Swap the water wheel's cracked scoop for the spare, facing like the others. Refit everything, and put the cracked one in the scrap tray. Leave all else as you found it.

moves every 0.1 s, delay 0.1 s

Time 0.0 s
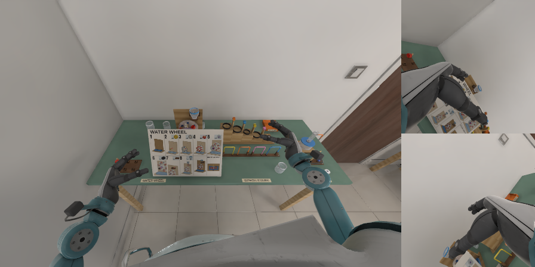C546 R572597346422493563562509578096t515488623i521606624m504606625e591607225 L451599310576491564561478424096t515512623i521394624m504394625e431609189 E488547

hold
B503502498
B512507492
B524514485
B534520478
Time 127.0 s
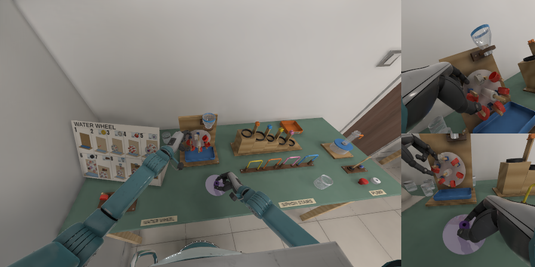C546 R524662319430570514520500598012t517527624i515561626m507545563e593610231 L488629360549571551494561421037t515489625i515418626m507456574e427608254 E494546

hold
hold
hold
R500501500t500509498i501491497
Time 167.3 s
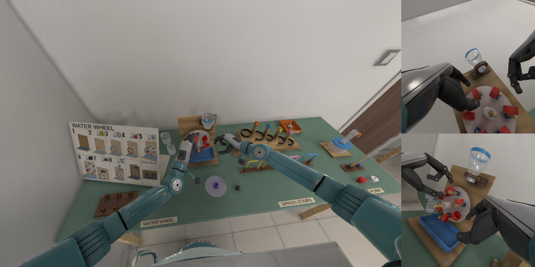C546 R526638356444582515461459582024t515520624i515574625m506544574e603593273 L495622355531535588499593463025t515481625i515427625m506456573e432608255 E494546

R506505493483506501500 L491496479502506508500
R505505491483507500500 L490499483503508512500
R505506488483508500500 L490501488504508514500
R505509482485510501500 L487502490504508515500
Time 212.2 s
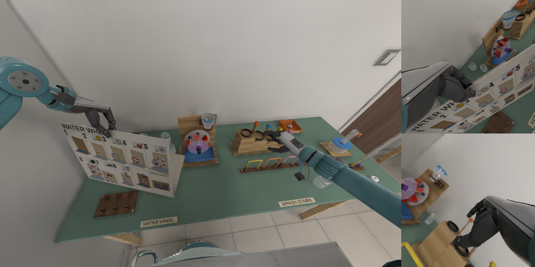C546 R580617349462571560462429560038t515510624i515583625m507544574e627580242 L426582327512595472481474405000t516459624i522447625m507447625e380558261 E494546

L531493479499499499500
L533493477499498499500
L535494477500497500500
L536496478500497500500
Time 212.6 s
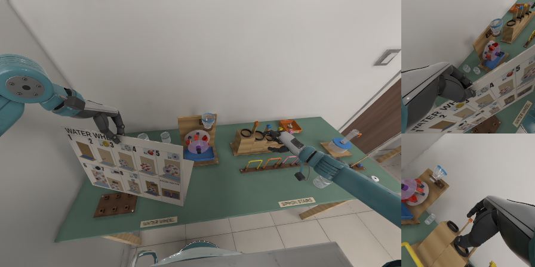C546 R580617349462571560462429560038t515510624i515583625m507544574e627580242 L439579318513595472483474405000t516459624i522447625m507447625e381558263 E494546

L536498480499496500500t506466481m498514492
L537499483499496500500
L539501487499495499500m500512494e521501524
L540503490500494499500t507465481m503507497e520493524
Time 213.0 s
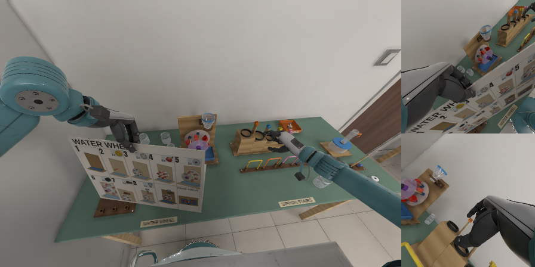C546 R580617349462571560462429560038t515510624i515583625m507544574e628580242 L455579309514595473488474404000t516459624i522447625m501447624e387559270 E494546

L541504493500493500500e522486526
L541505496500493500500m501508496e527488527
L541507498500493499500e530488526
L540508499499493499500e531489524
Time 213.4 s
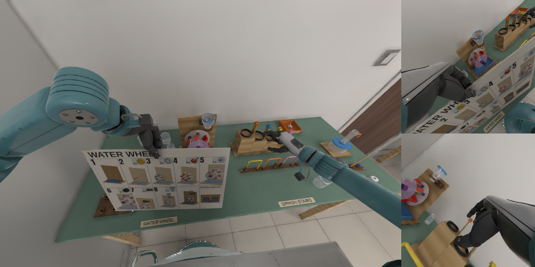C546 R580617350462571560462429560038t515510624i515583625m507544574e627580242 L473581306516595474498474403000t517458624i522447625m503447625e397556282 E494546

L540509502500494500500t505466481m501510495e534488523
L539510504500495500500e535491520
L535512506500495500500e533500515
L530513507500496499500e529504511
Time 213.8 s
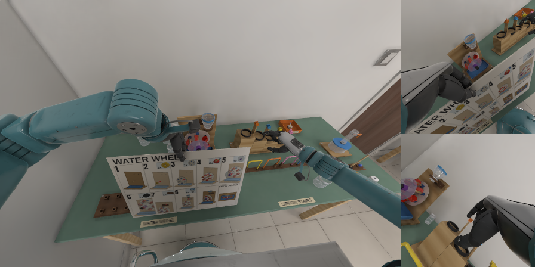C546 R580617349462571560462429560038t515510624i515583625m507544574e627580242 L491585307519595475507474404000t517459624i522447625m504447625e412551292 E494546

L523515506
L516516504500499500500
L509515503
L505514502
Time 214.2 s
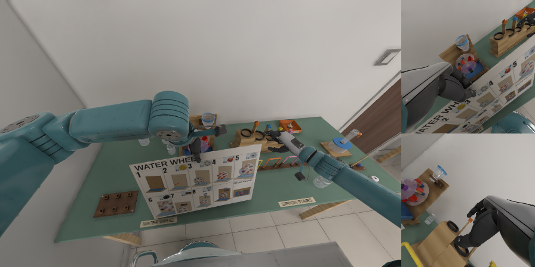C546 R580617349462571560462429560038t515510624i515583625m507544574e627580242 L501592309520595476511473404000t517458624i522447625m504447625e422553295 E494546

L502512503
L501509504
L499506507501499499500
L498504511
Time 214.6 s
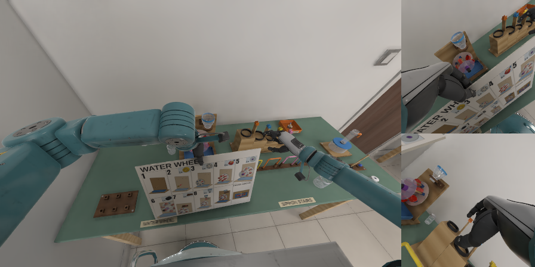C546 R580617349462571560462429560038t515510624i515583625m507544574e628580242 L503597311520595476511473404000t517458624i522447625m504447625e423557295 E494546

L498504512500500500500
L498505512t504466482
L499506512
L499506512
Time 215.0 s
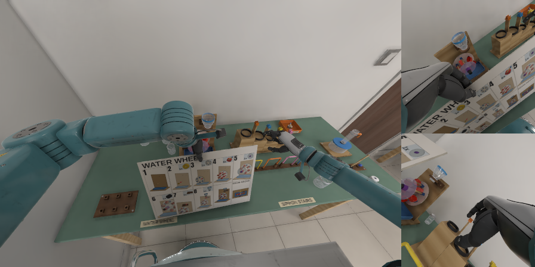C546 R580617349462571560462429560038t515510624i515583625m507544574e628580242 L502599316520595476511474404000t517458624i522447625m504447625e422557294 E494546

L499506511
L499506511
L499507511
L499507511
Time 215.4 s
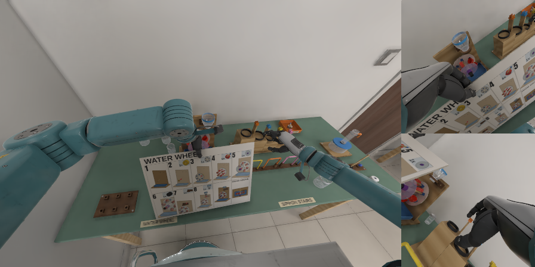C546 R580617349462571560462429560038t515510624i515583625m507544574e628580242 L501601321520595476511474404000t516458624i522446625m504447625e422558294 E494546

L499506509
L500505507
L500503504t503467482i497523488m501511494
hold
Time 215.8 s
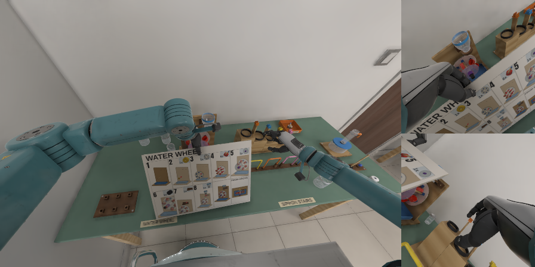C546 R580617349462571560462429560038t515510624i515583625m507544574e628580242 L501604325520595476511473404000t517458624i522446625m504447625e423559294 E494546

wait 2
L500502501t501482493i499512495m501506497
L500503501t501500500i500501500m500501500
Lt500501500i500499500m500499500
Lt500501500i500498500m500498500
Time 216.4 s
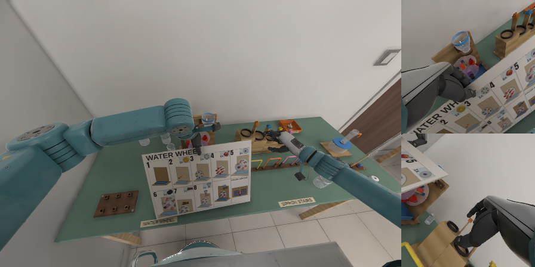C546 R580617349462571560462429560038t515510624i515583625m507544574e628580242 L501604326521595476511474404000t516459625i522446626m504447625e423559294 E494546

Lt500500499i500498500m500497500
Lt500501499i500497500m500497500
Lt499508499i500492500m500492500
L500499501t499515499i499487500m500488500
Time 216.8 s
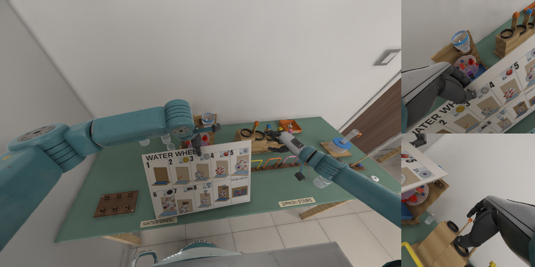C546 R580617349462571560462429560038t515510624i515583625m507544574e627580242 L501605326520595476511474404004t516462624i522443626m504444625e423559294 E494546

L499492503t499519500i499484500m500484500
L498485505t500517500i499483500m500483500
L497481507t500516500i500482500m500482500
L495480509t500515500i500484500m500484500
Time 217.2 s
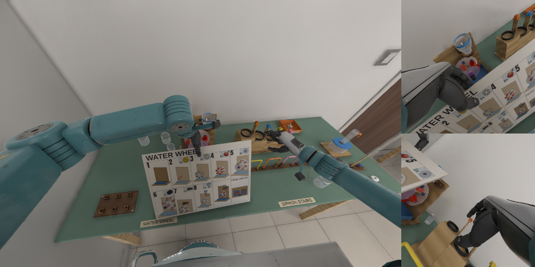C546 R580617349462571560462429560038t515510624i515583625m507544574e627580242 L501601327521595477511474404040t515481624i521425626m504427625e423558294 E494546

L489479514500503498500i500491500
L481481518499506495500
L471485523498509491500
L464490526498511488500
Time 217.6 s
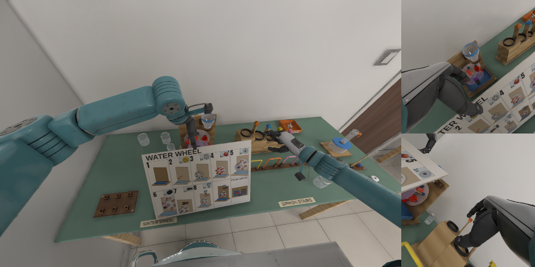C546 R580617349462571560462429560038t515510624i515583625m507544574e627580242 L496593333523594475506473404069t515495624i521411626m504411625e419554294 E494546

L459498528500511486500
L457505528502510485500
L456512528505509485500
L456516528507509486500
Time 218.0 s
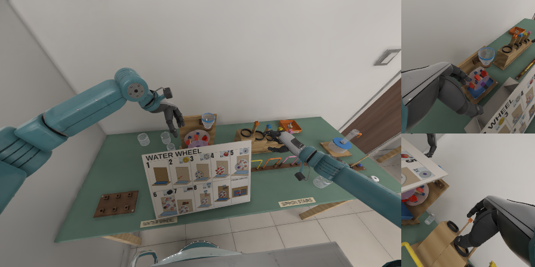C546 R580617349462571560462429560038t515510624i515583625m507544574e627580242 L479591344536588470485473405070t515496624i521411626m504411625e405558287 E494546

L457519529508509488500
L460520530509509491500
L465518529509509493500
L470515525509509495500
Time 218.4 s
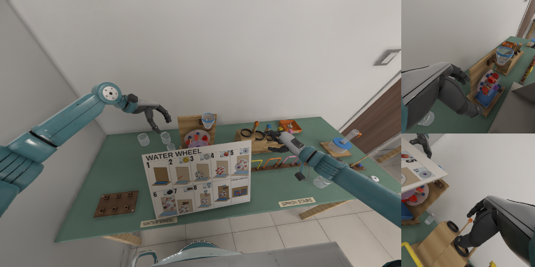C546 R580617349462571560462429560038t515510624i515583625m507544574e628580242 L461598357548583473468488406070t515496624i521411626m504411625e401565281 E494546

L478512518507507497500
L486509512505505499500
L493504506
hold
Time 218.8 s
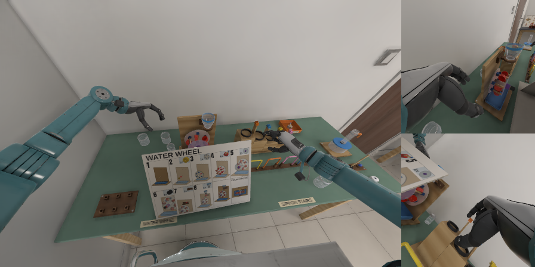C546 R580617349462571560462429560038t515510624i515583625m507544574e628580242 L452603365551583476458500409070t515496624i521411626m504411625e407566285 E494546

L500500500
hold
hold
L500502500
R500499500 L500504500e502506502
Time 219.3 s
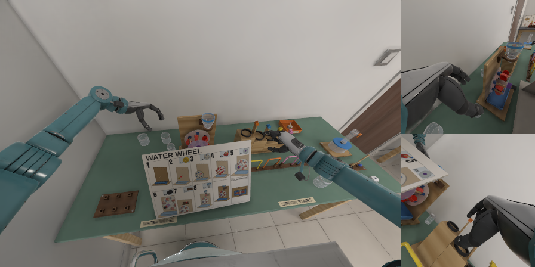C546 R580617349462571560462429560038t515510624i515583625m507544574e627580242 L451604366550583476458500409070t515496624i521411626m504411625e407566285 E494546

Re502504499 L500507500e503512501
Re503505499 L500510500e502516501
Re505504499 L500512501e501518501
R500499500e506504500 L500514500e501521501
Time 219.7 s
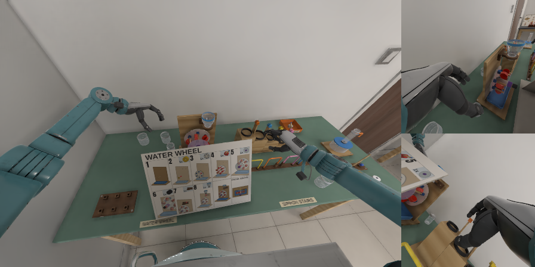C546 R580614349462571560462429560038t515510624i515583625m507544574e628579241 L451604365550583476458500409070t515496624i521411626m504411625e408568285 E494546

R500499500e506504500 L500516500e500523501
Re507504500 L500518500e499524501
Re507505500 L501519500e499526501
Re507505500 L500520500e499527501
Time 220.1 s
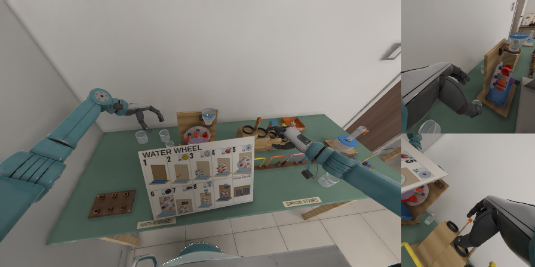C546 R580607347462571560462429560038t515510624i515583625m507544574e631573239 L451605363550583476458500409070t515496624i521411626m504411625e409571283 E494546

Re506505500 L500521500e499527501
Re506504500 L500522500499500499500e499527501
Re506504501 L500522500e499528502
Re505505500 L500522500e498529501
